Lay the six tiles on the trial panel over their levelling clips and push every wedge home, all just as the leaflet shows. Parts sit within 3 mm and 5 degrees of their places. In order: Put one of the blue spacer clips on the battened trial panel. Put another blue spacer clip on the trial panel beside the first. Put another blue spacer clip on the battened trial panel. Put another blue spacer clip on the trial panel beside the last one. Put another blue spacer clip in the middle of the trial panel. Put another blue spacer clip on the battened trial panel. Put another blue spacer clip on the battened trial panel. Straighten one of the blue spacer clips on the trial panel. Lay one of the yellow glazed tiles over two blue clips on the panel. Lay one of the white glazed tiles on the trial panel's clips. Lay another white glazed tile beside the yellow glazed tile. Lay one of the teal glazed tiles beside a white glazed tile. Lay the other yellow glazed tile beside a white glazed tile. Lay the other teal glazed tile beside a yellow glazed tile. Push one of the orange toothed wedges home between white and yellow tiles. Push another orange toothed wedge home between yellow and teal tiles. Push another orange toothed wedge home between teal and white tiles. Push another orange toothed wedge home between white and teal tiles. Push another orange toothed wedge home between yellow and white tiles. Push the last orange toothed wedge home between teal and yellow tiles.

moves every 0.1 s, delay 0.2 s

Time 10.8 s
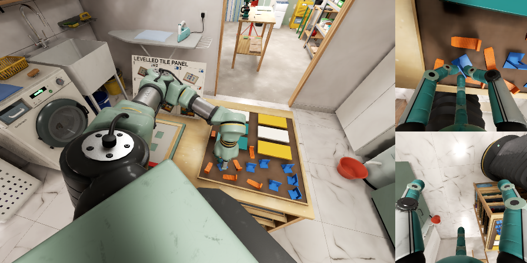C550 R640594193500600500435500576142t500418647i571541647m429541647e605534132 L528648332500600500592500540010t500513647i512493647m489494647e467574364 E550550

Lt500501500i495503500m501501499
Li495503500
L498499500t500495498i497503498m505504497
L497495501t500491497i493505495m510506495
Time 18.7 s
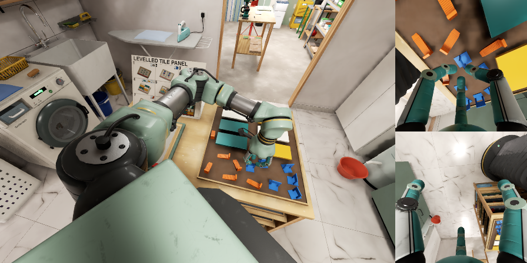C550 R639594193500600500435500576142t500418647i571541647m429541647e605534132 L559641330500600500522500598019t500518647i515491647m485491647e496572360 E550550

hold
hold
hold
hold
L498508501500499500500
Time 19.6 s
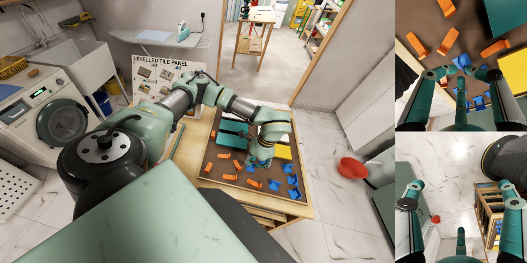C550 R640593193500600500435500576142t500418647i571541647m429541647e605534132 L559645330500600500521500598016t500516647i514492647m486492647e496574360 E550550

Lt500495500i495503500m504503500
L499499500t500495500i495503500m504503500
L499499500t500500499i499500500m505503500
Li500500499m506503499
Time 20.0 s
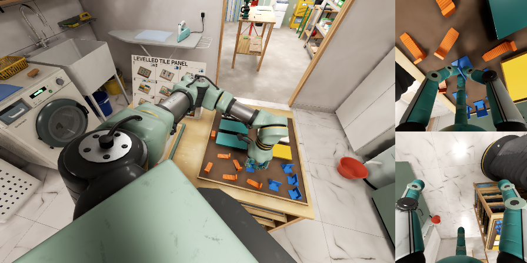C550 R640593193500600500435500576142t500418647i571541647m429541647e605534132 L559649330500600500521500598007t500511647i510494647m490494647e496577359 E550550

L499499500t500497499i497502499m502502499
L499494500t500492498i493505497m504503497
L498487501t500489496i489507494m507505495
L493475503t500488494i488509492m510507493
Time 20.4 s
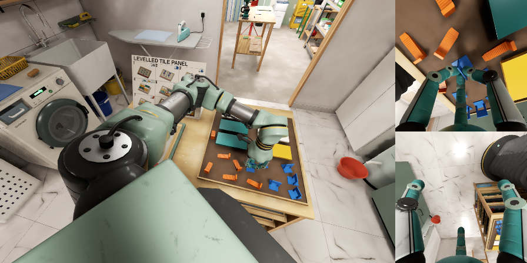C550 R640593193500600500435500576142t500418647i571541647m429541647e605534132 L559649330500600500521500598004t500511647i508495647m493495647e496577359 E550550

L485467506
L471463511t500490495
L458467516499500499500i490509493
L444477523498501499500
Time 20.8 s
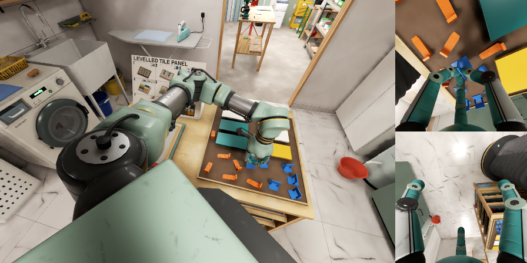C550 R640594193500600500435500576142t500418647i571541647m429541647e605534132 L556640331500600500521500598000t500509647i506495647m494495646e493572361 E550550

L434487528498501499500
L429495530498501499500
L427498530
L428499529498500499500
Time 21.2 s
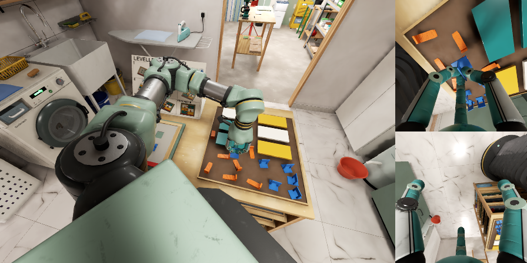C550 R640593193500600500435500576142t500418647i571541647m429541647e605534132 L536632340502600499522501598000t500509647i506495647m494495646e473565366 E550550

L428499529
L428499529498501499500i491510493m508508494
L428499530
L428499530499501499500
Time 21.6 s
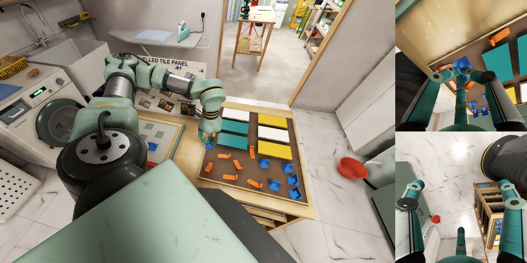C550 R640593193500600500435500576142t500418647i571541647m429541647e605534132 L510632350503600496522503598000t500509647i506495647m494495646e443561362 E550550

L428499530
L428499529499500499500
L429500529498501499500
L431503528e464487470
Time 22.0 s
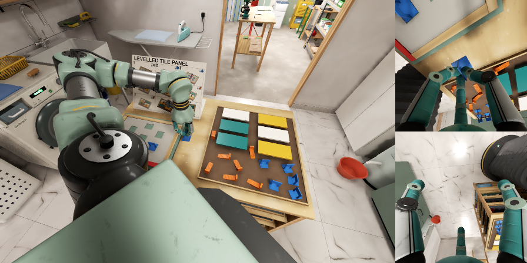C550 R640593193500600500435500576142t500418647i571541647m429541647e606534132 L484632362505600495523504597000t500509647i506496647m494496646e418555351 E550550

L436508526499501499500e473493475
L447518522e484497484
L460525516
L475524509
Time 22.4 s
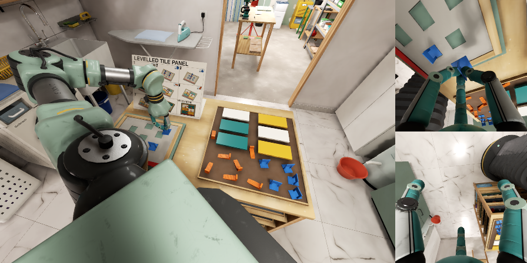C550 R640593194500600500435500576142t500418647i571541647m429541647e606534132 L460634372506600493524506597000t500509647i506496647m494496646e404549339 E550550

L487518504500500500500
L495509501
hold
L500499499t500489494m507508494
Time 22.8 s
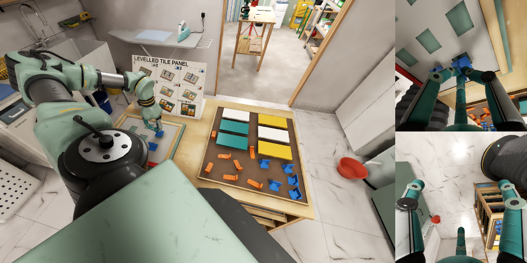C550 R640594193500600500435500576142t500418647i571541647m429541647e606534132 L451643375507599492524506597000t500509647i506496647m494496646e402550337 E550550

hold
hold
hold
hold
Li492510493m506508495
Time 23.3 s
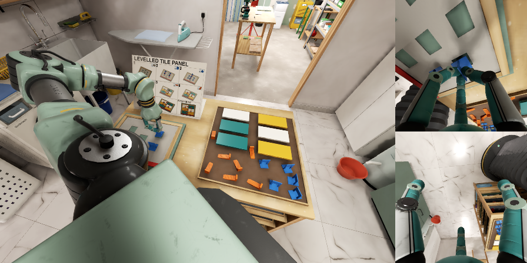C550 R640594193500600500435500576142t500418647i571541647m429541647e606534132 L451643375507599492524506597000t500509647i506496647m493496646e403550338 E550550

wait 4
L500499499
hold
hold
L500502498500501501500i493510494
L500505498501502502500
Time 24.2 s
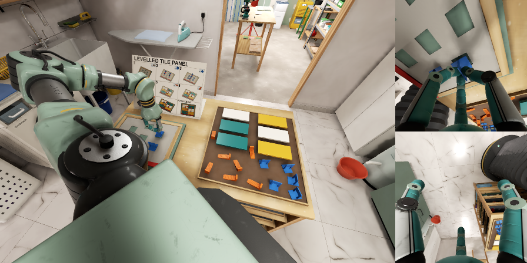C550 R640594193500600500435500576142t500418647i571541647m429541647e606534132 L451643375507599492524506597000t500509647i506496646m493496646e403550338 E550550

L500506499
L499503500
L497501502
L496500503
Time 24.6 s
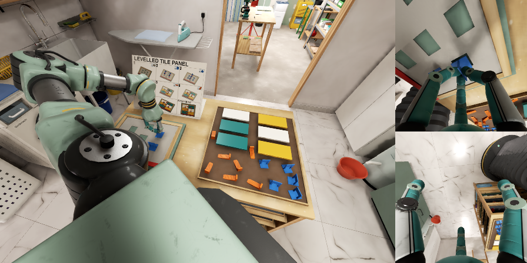C550 R640594193500600500435500576142t500418647i571541647m429541647e606534132 L451645375505600493526506597000t500509647i506496646m493496646e404550339 E550550

L497500502503500502500
L499501499506500504500
L501502496508500505500
L502502495508500504500t500491496i494507496m504506497
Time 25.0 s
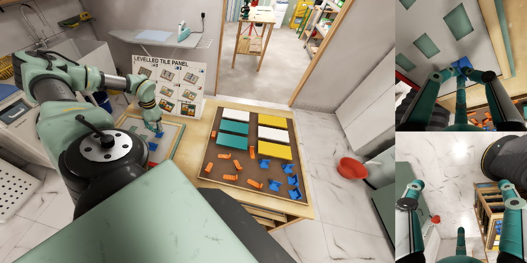C550 R640594193500600500435500576142t500418647i571541647m429541647e606534132 L451646376504600494526505597000t500509647i506496646m493496646e404550339 E550550

L502501496506500503500t500497499i498503499m501502499
Lt500501500i501500500m499500500
Lt500502500i502499500m498499500
L500500499t500503500i503499500m497499500
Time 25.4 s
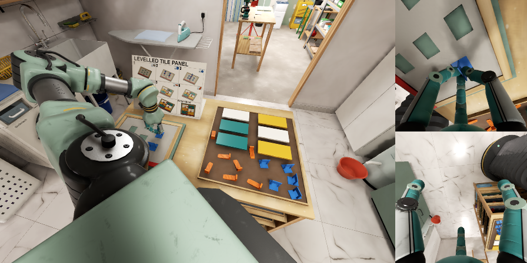C550 R640594194500600500435500576142t500418647i571541647m429541647e606534132 L451647375499600503525497597001t500510647i506495647m493496646e403550339 E550550

Lt500504500i504498500m496498500
L500499499t500507499i508496500m493496500
Lt500505499m495497500
Li505498500m496498500
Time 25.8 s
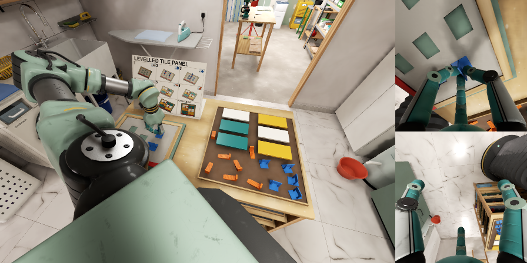C550 R640594193500600500435500576142t500418647i571541647m429541647e606534132 L451647375498600504526497597007t500513648i509494647m490494646e404550339 E550550

L499498499
L499494499
L501489499t500499500
L506483498
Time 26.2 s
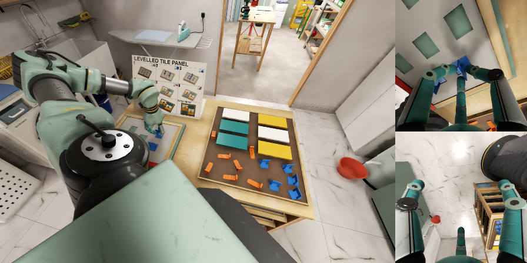C550 R640594193500600500435500576142t500418647i571541647m429541647e606534132 L451647375498600504526497597019t500518647i515491647m485491646e404550339 E550550

L513480495
L527483490500499500500
L540489485499498500500
L556495481499497499500
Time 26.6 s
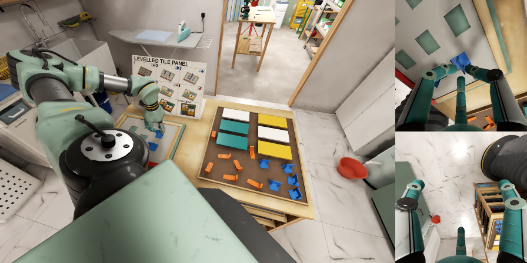C550 R640594193500600500435500576142t500418647i571541647m429541647e606534132 L454642374498600504526497597019t500517647i515491647m485491646e403549338 E550550

L565498478499497499500
L571499476500497499500
L572499475500496500500
L572498474499496500500
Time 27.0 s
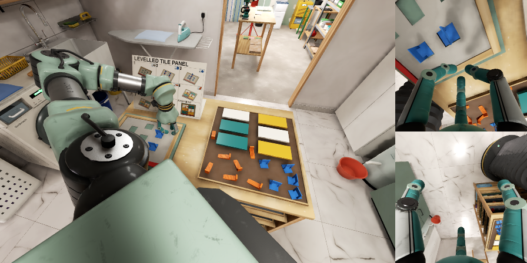C550 R640594194500600500435500576142t500418647i571541647m429541647e606534132 L472639369499600503522497597019t500517647i515491647m485491646e411553346 E550550

L572498475499496499500e565517531
L572499475499497499500
L572499475500497499500
L572499474500497500500
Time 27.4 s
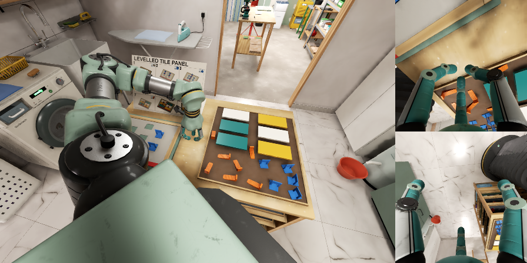C550 R640594193500600500435500576142t500418647i571541647m429541647e606534132 L498639360499600502518498598019t500517647i515491647m485491646e431560358 E550550

L572499475500496499500
L572499475499496499500
L572499475499496499500
L571498475499497499500
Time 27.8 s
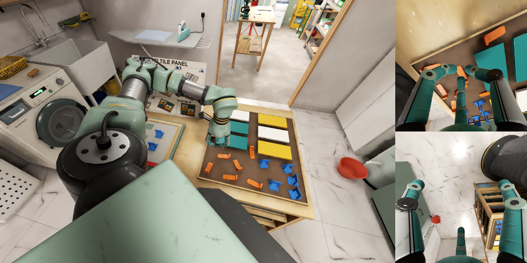C550 R640594193500600500435500576142t500418647i571541647m429541647e605534132 L525639351499600502514498599019t500517647i515491647m485491646e458566365 E550550

L571498475500497499500
L568498477500497499500
L564499478500497499500
L552500482499497499500
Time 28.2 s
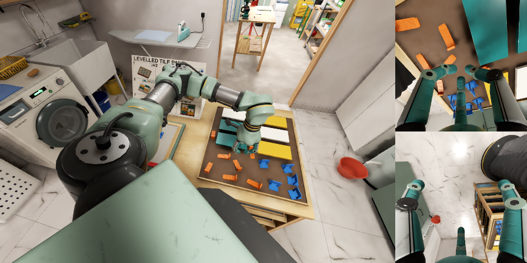C550 R640594193500600500435500576142t500418647i571541647m429541647e605534132 L552639342499600501509499600019t500517647i515491647m485491646e486570363 E550550

L539502486
L522505492
L510507496
hold
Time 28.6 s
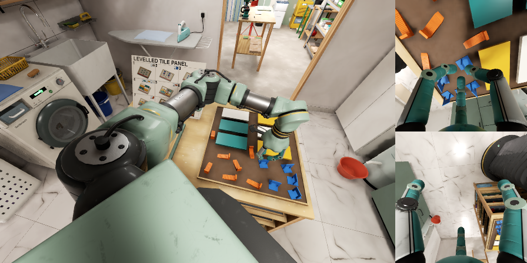C550 R639594193500600500435500576142t500418647i571541647m429541647e605534132 L572639335499600500505500600019t500517647i515491647m485491646e505572357 E550550

hold
hold
hold
hold
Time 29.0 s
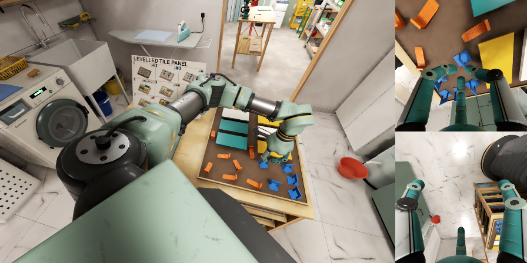C550 R639594193500600500435500576142t500418647i571541647m429541647e605534132 L575642334500600500505500600019t500517647i515491647m485491646e508573355 E550550

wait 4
L498499501
L497499501
hold
hold
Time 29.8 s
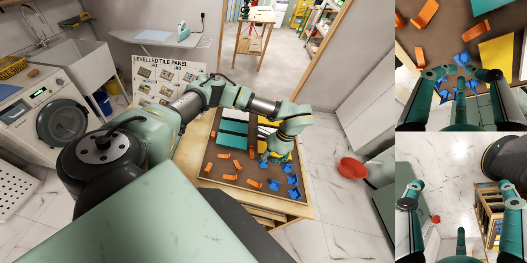C550 R639594193500600500435500576142t500418647i571541647m429541647e605534132 L575642334500600500505500600019t500517647i515491647m485491646e508573355 E550550

hold
L497507501500499500500
L496515503500498500500t500496500i496502500m503502500
L496519502t500495500i496503500m504502500
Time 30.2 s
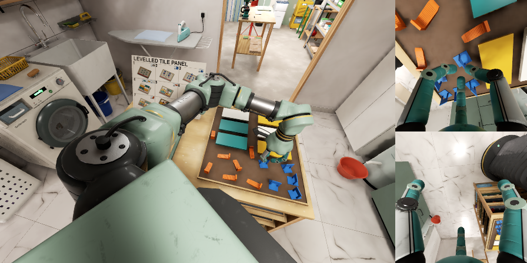C550 R639594193500600500435500576142t500418647i571541647m429541647e605534132 L575642334500600500505500600019t500517647i515491647m485491646e508573355 E550550

L497516501t500495500i496503500m504502500
L499509500t500495500i495503500m504502500
Lt500495500i495503500m504502500
Lt500495500i495503500m504503500
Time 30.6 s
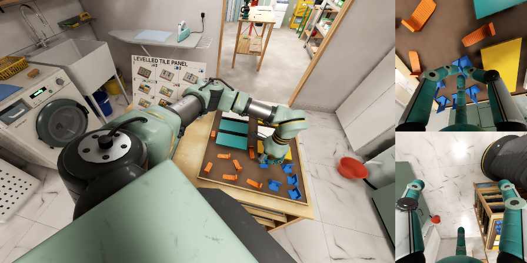C550 R639594193500600500435500576142t500418647i571541647m429541647e605534132 L574648335500600500504500600010t500512647i512494647m488493646e507577354 E550550

Lt500501500i499500499m504503500
Lm505503500
L498498500t500501499m505504499
L497494501t500494498i495504498m504503497
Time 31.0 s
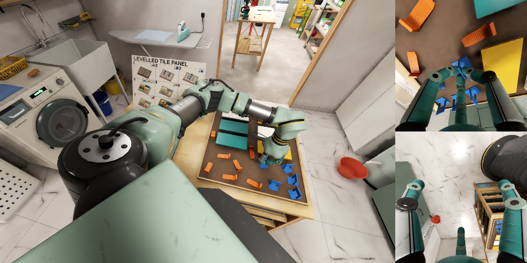C550 R640594193500600500435500576142t500418647i571541647m429541647e605534132 L574649335500600500504500600005t500511647i509494647m491494647e507577354 E550550

L494488502t500490496i491506495m507505494
L486478504t500488495i487508494m509506493
L476469507500501500500
L461464512500501499500i490507494
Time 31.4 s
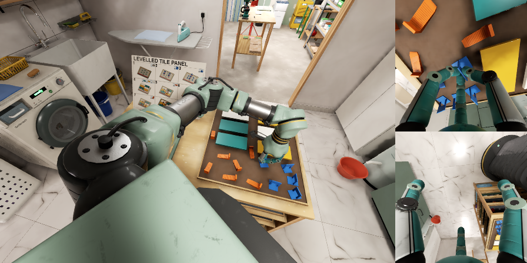C550 R639594193500600500435500576142t500418647i571541647m429541647e605534132 L573646335500600500504500600001t500510647i507495646m494496646e507576355 E550550

L448466516499502499500
L437475519499502499500
L432484521498503500500
L429493521499503500500
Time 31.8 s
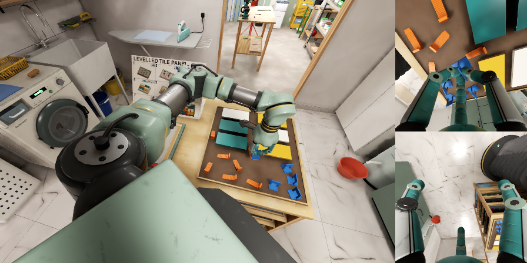C550 R639594193500600500435500576142t500418647i571541647m429541647e605534132 L559634340501600500505500600000t500509647i506495646m494496646e494569361 E550550

L429497522499503500500e427488506
L429499521499502500500
L430499522499502499500
L430499521498502499500
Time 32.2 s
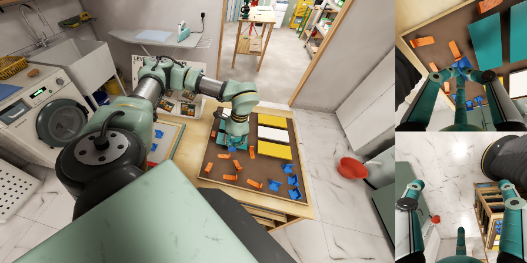C550 R640594193500600500435500576142t500418647i571541647m429541647e605534132 L534632347502600499509501600000t500509647i506495646m494496646e469565366 E550550

L429499521499503499500
L429499521499503500500
L429499521499503500500
L430499521499502500500i490508493m508506495
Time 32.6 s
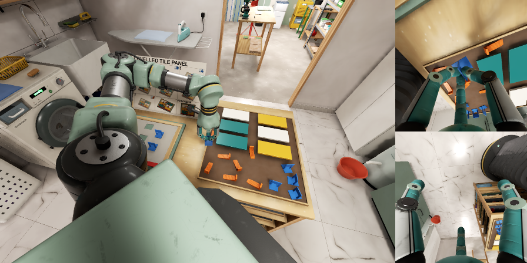C550 R640594193500600500435500576142t500418647i571541647m429541647e605534132 L509632355503600497512503599000t500509647i506495646m494496646e441560362 E550550

L430499522499502500500
L430499522499503499500
L430499521
L429499521500503499500
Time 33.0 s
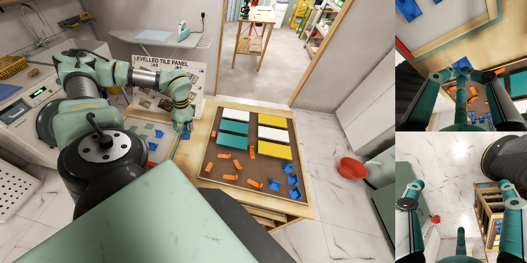C550 R640593193500600500435500576142t500418647i571541647m429541647e606534132 L483632363504600495515504599000t500509647i506495646m494496646e418555351 E550550

L429499521e468488468
L430499521499503500500e471491469
L431499521499503499500
L430499521499503499500
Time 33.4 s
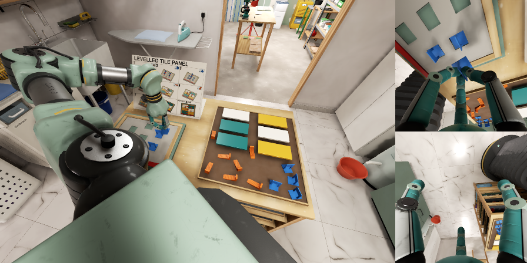C550 R640593193500600500435500576142t500418647i571541647m429541647e606534132 L458632371505600495518504598000t500509647i506495646m494496646e402548338 E550550

L430500521
L434504519500502500500
L440510517500503499500t499489495
L451519514
